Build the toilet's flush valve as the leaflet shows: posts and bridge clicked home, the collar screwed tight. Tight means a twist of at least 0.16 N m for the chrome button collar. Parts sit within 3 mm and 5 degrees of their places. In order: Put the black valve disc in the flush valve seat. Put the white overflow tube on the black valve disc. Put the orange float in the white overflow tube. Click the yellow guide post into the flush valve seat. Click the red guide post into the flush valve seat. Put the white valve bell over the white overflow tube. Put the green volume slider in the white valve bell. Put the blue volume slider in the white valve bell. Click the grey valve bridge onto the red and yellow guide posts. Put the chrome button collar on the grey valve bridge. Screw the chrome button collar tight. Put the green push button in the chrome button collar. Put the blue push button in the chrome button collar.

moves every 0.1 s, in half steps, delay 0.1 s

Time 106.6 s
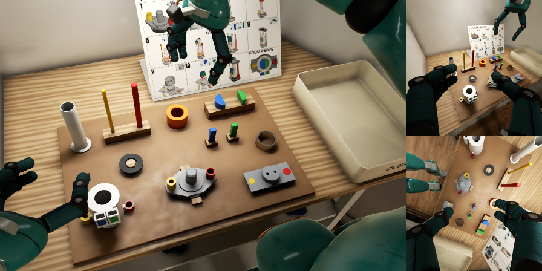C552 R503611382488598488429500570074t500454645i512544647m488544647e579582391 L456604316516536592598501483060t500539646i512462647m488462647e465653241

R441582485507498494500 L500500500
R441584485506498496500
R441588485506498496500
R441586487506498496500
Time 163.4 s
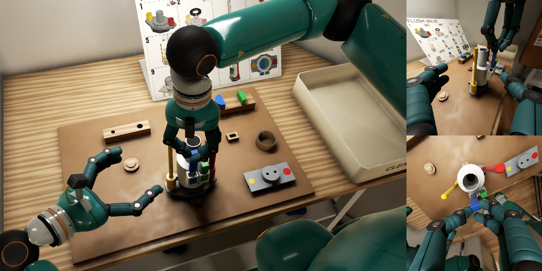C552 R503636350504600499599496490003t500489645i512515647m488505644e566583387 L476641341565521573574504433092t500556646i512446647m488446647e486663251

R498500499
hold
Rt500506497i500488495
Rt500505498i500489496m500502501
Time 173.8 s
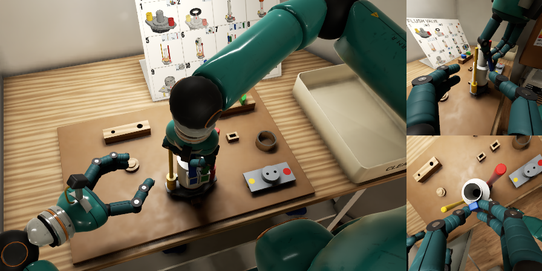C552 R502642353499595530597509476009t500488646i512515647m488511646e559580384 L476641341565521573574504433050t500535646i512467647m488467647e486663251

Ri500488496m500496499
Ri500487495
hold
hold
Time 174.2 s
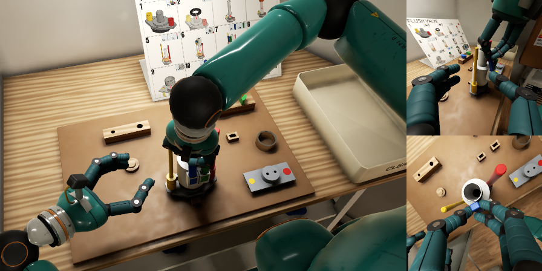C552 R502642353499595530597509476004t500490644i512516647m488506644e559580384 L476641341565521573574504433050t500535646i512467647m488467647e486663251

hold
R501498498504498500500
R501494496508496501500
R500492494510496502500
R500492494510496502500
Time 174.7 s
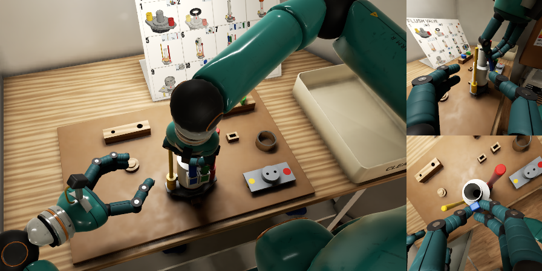C552 R502642352498595532597510478004t500490644i512516647m488506644e559579383 L476641341565521573574504433050t500535646i512467647m488467647e486663251

R502494494510496502500
R502496494511496504500
R504498491516494504500
R503500488519492506500e478476480
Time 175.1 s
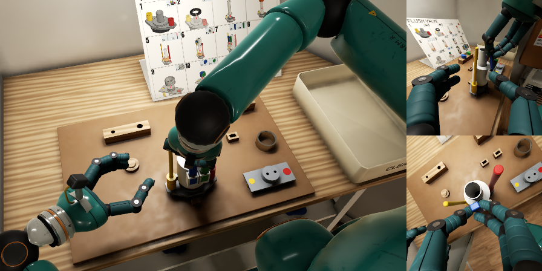C552 R502640351495592540597514482004t500490644i512516647m488506644e556578382 L476641341565521573574504433050t500535646i512467647m488467647e486663251

R503502488521492506500e474462474
R504502491522492504500e471458471
R504504491522492504500e469466469
R504500491522492504500e469476469
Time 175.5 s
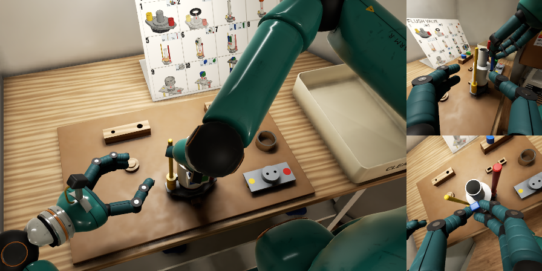C552 R503640349488584553598520490004t500490644i512516647m488506644e551571377 L476641341565521573574504433050t500535646i512467647m488467647e486663251

R504500491520494504500t500507498i500486495e471482471
R503504493516496502500e474488474
Re485490483
hold
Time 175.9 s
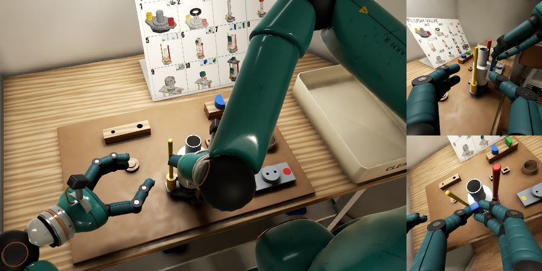C552 R503641348483574565597523498004t500490645i512515647m488506644e544567370 L476642341565521573574504433050t500535646i512467647m488467647e486663251

R502502501500500500500
hold
hold
R499500497499502502500
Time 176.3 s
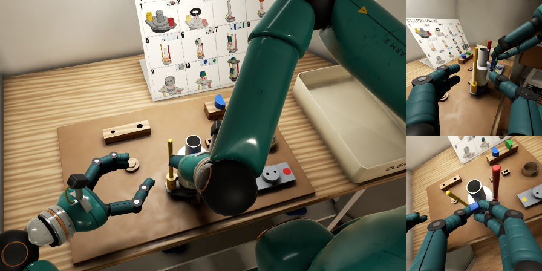C552 R503641348483574565597524499004t500489645i512515647m488506644e544566370 L476641341565521573574504433050t500535646i512467647m488467647e486663251

R500502496499506504500e495490491
R499504497e494484489
R500504500e497484490
Rt500506497i500488495
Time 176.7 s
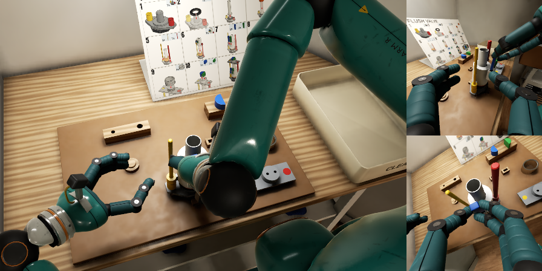C552 R503641347483574566597526496004t500489645i512515647m488506644e543564368 L476641341565521573574504433050t500535646i512467647m488467647e486663251

R500500500
hold
hold
R500502500
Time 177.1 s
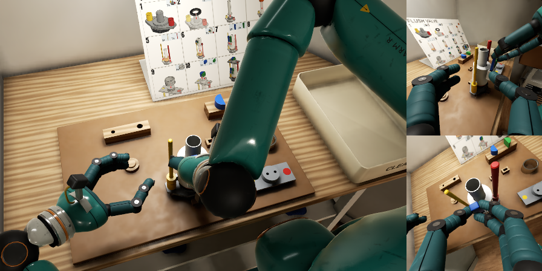C552 R503641347483574565597525496004t500489645i512515647m488506644e543563368 L476641341565521573574504433050t500535646i512467647m488467647e486663251

R500506500
R500508500t500508497i500487495m500499499
R500508500
R500508500
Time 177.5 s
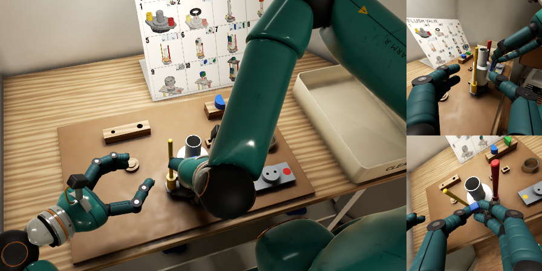C552 R503643347483574565597525496004t500489645i512515647m488506644e543564368 L476641341565521573574504433050t500535646i512467647m488467647e486663251

R500508500
hold
hold
hold
R500504500500502500500
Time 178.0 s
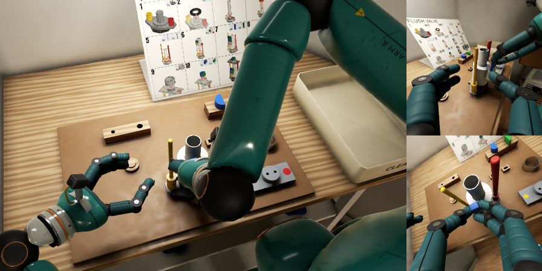C552 R503644347483574565597525496004t500489645i512515647m488505643e542565368 L476641341565521573574504433050t500535646i512467647m488467647e486663251

R497508501502504501500
R497510501
R500508500
R500504500
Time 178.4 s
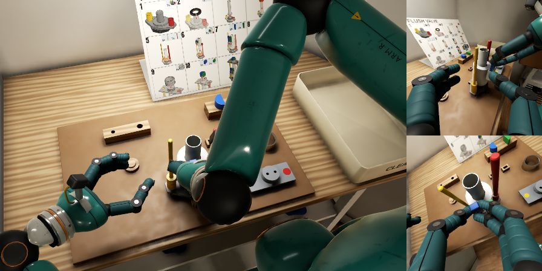C552 R503645347484573566597526495004t500489645i512515647m488505643e541566367 L476641341565521573574504433050t500535646i512467647m488467647e486663251

hold
R500500500
hold
Rt500506498i500489496
Rt500502499i500496499
Rt500499500i500501500m500501500
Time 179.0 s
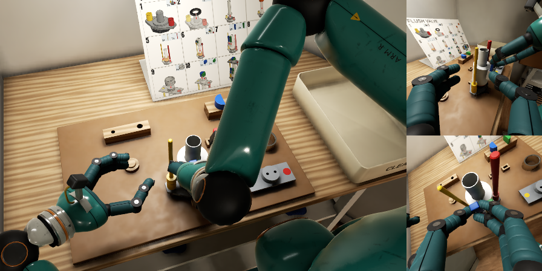C552 R503646347484573566596526495004t500489645i512515647m488505643e541567367 L476641341565521573574504433050t500535646i512467647m488467647e486663251

Rt500498500i500502500m500502500
Rt500497500i500503500m500504501
Rt500496500i500504500m500505501
hold
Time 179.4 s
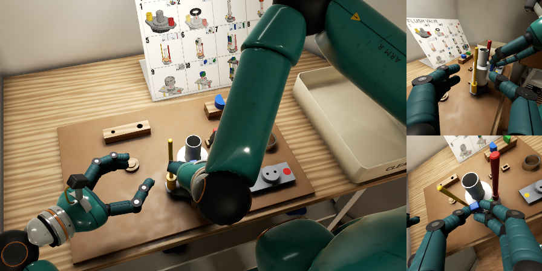C552 R503646347484573566596526495008t500487645i512517647m488507643e541567367 L476641341565521573574504433050t500535646i512467647m488467647e486663251

Rt500496500i500500499m500506501
Rm500506502
Rm500506502
Rt500499500i500499500
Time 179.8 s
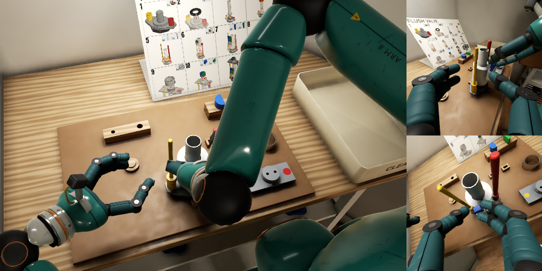C552 R503646347484573566596526495017t500482645i512519647m488513645e541567367 L476641341565521573574504433050t500535646i512467647m488467647e486663251

Rm500503501
hold
hold
hold
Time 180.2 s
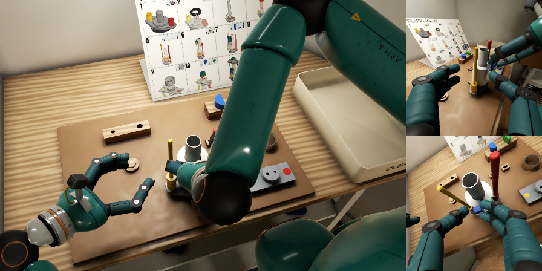C552 R503646347484573566596526495019t500482645i512518647m488517646e541567367 L476641341565521573574504433050t500535646i512467647m488467647e486663251

hold
hold
hold
R502486494
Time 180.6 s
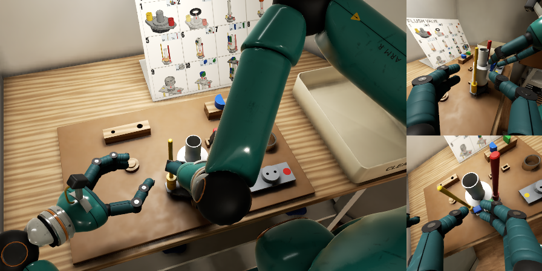C552 R503646347484573566596526495019t500482645i512518647m488517647e541567367 L476641341565521573574504433050t500535646i512467647m488467647e486663251

R504470491498500499500
R506464491488500493500
R507466494477498487500
R507468498472496484500
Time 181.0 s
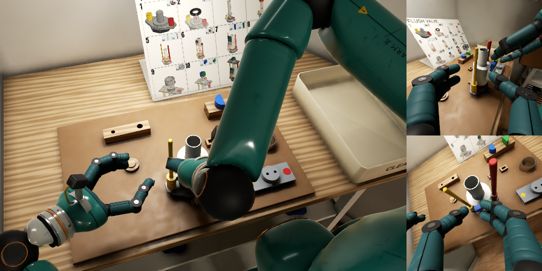C552 R504641346486576563597523494019t500482645i512518647m488517647e543563368 L476641341565521573574504433050t500535646i512467647m488467647e486663251

R508472501468496483500
R510476502468496483500
R507480503470496484500
R504486501475496486500
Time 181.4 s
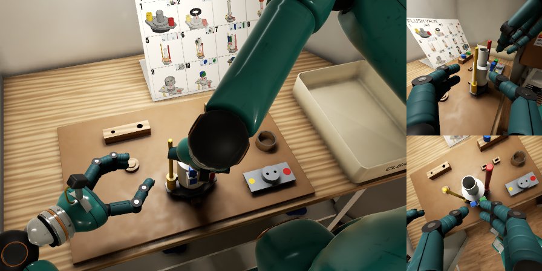C552 R506635345494590544599510493019t500482645i512518647m488517647e554560375 L476641341565521573574504433050t500535646i512467647m488467647e486663251

R502492501482498491500
R502496501
R500498500498500499500
hold
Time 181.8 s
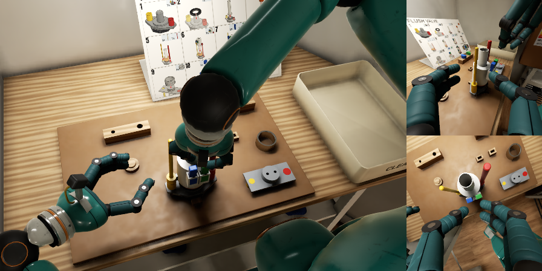C552 R507633345500595531600502494019t500482645i512518647m488517647e558561378 L476641341565521573574504433050t500535646i512467647m488467647e486663251

hold
R499500508495510502500t500496500i500504500m500505500e509496504
R498498516491520507500t500488500i500511500m500512500
R495494528486532509500i500511500
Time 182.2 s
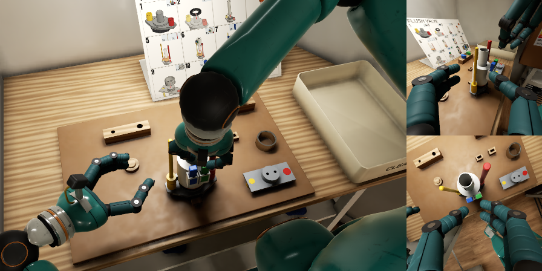C552 R507633346501596529600502491021t500481645i512519647m488518647e559561379 L476641341565521573574504433050t500535646i512467647m488467647e486663251

R491494539480542512500
R490496546477546510500m500504500
R490500548477546508500
R490504546478546506500
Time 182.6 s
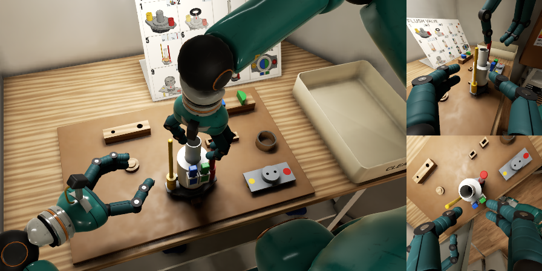C552 R505632353500599516592506462042t500470645i512529647m488529647e567563384 L476641341565521573574504433050t500535646i512467647m488467647e486663251

R492510538479542505500
R494520526486530503500
R497526512493516502500
R500518504498506499500
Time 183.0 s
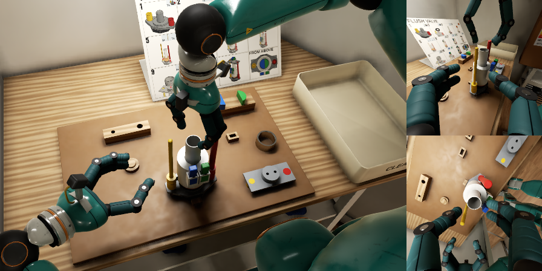C552 R503634361499600501577502436043t500470645i512529647m488529647e573568387 L476641341565521573574504433050t500535646i512467647m488467647e486663251

R500506500
hold
hold
R499514502t500503500i500497500m500497500
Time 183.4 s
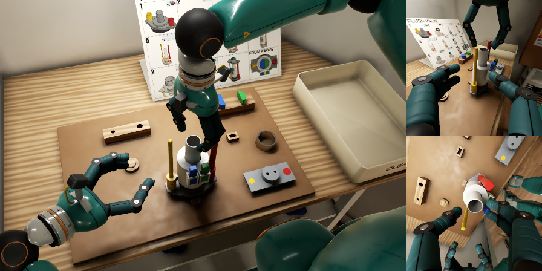C552 R503636361499600500575501434043t500470645i512529647m488530647e573569387 L476641341565521573574504433050t500535646i512467647m488467647e486663251

R501528503t500503499
R502532501502502501500t500502500
R502528501t500504499i500497499m500497499
R500516500t500500501i500499500m500499500
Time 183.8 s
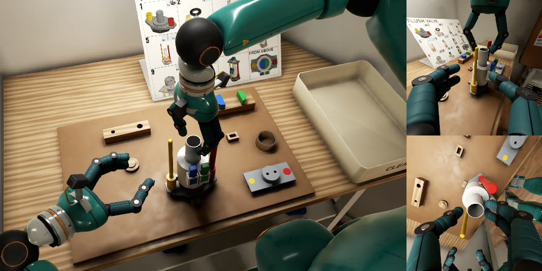C552 R503641362499600501575501433038t500472645i512527647m488527647e573571388 L476641341565521573574504433050t500535646i512467647m488467647e486663251

hold
Ri500501500
hold
Rt500505500i500496500m500496500
R502502501t500506499m500495500
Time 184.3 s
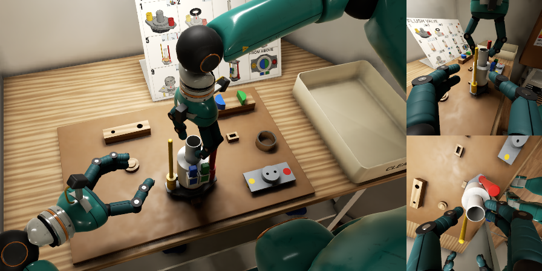C552 R503643362499600501574502433037t500472646i512526646m488526647e573572388 L476641341565521573574504433050t500535646i512467647m488467647e486663251

Rt500506499m500495500
Rt500506500i500495500m500495500
Rt500500501i500495500m500501500
Rt500499500i500495500m500501500
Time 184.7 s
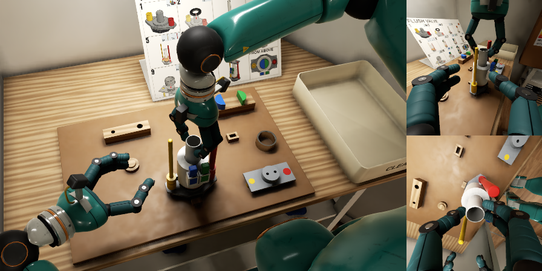C552 R504643362499600501574502433027t500478646i512522647m488522647e573572388 L476641341565521573574504433050t500535646i512467647m488467647e486663251

Rt500503498i500499499m500497499
Rt500508497i500498499m500494499
Rt500509498i500497499
Rt500507498i500496499m500495499
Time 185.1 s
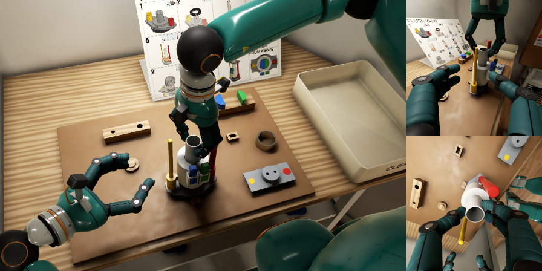C552 R504643362499600501574502433026t500478645i512521647m488522647e573572388 L476641341565521573574504433050t500535646i512467647m488467647e486663251

R500498500
R500496500m500494498
R500496500501498503500i500495498
hold
R499502502502500501500t500507498
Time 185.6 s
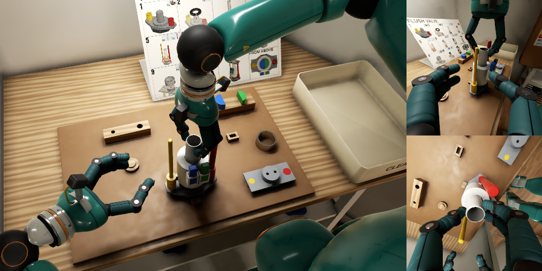C552 R504643362498600501575502434026t500479645i512521647m488522647e573572388 L476641341565521573574504433050t500535646i512467647m488467647e486663251

hold
R500502500
R500502500
Rt500508498i500495499m500494499
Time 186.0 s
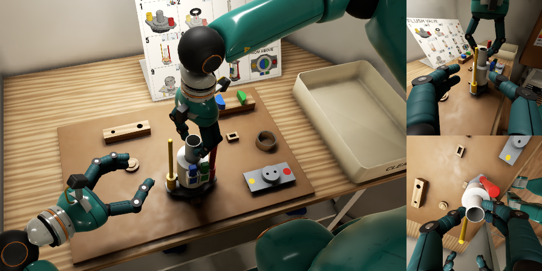C552 R503643362498600502575503434026t500479645i512521646m488522646e573572388 L476641341565521573574504433050t500535646i512467647m488467647e486663251

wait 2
Rt500504499i500497499m500496499
Rt500499500i500499500m500499500
Rt500498500i500501500m500501500
Rt500497500i500503500m500503500
Rt500497500i500505500m500505500
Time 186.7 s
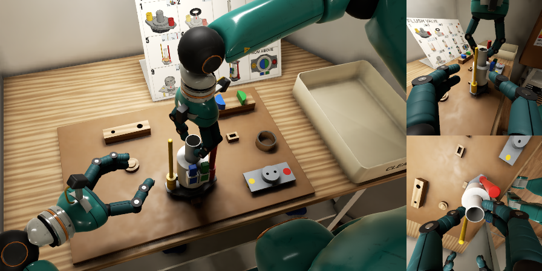C552 R503643362498600502575503434028t500477646i512521646m488522647e573572388 L476641341565521573574504433050t500535646i512467647m488467647e486663251

Rt500492500i500508500m500508500
Rt500487500i500513500m500512500
hold
hold
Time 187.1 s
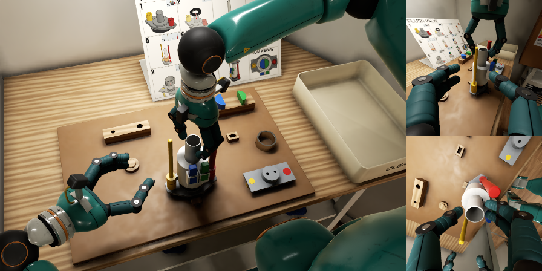C552 R503643362498600502575503434043t500469646i512529647m488530647e573572388 L476641341565521573574504433050t500535646i512467647m488467647e486663251

hold
hold
hold
R500488500m500501500
R500468500
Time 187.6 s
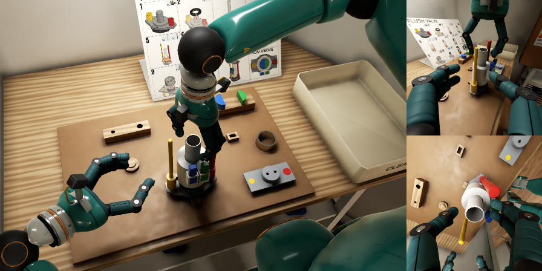C552 R503643362498600502575503434056t500463646i512536646m488536647e573572388 L476641341565521573574504433050t500535646i512467647m488467647e486663251

R504446500e509466495
R511432500
R533438503
R568456508
